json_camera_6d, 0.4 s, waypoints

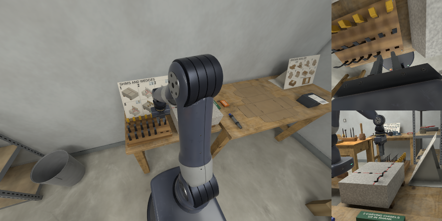R -32 68 734, 0 67 74, 97 -19 18, 26. Base. Camera 699, 0 -68 -74
{"arm": {"position": [-0.032, 0.068, 0.734], "rotation": [-0.261, -0.713, 0.651, 0.965, -0.191, 0.178], "gripper": 0.026}, "base": [0.000, 0.000, 0.000]}

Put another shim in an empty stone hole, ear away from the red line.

{"arm": {"position": [-0.072, 0.103, 0.732], "rotation": [-0.264, -0.711, 0.652, 0.964, -0.188, 0.186], "gripper": 0.026}, "base": [0.000, 0.000, 0.000]}
